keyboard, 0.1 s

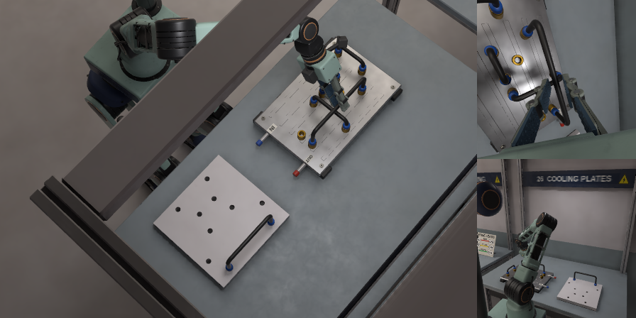R 165 1864 823, 37 87 -33, 64 -50 -59, 27. Base. Camera 1982, -6 94 33, 100 6 0

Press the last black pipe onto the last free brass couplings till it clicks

> a6 r11 s2 z5
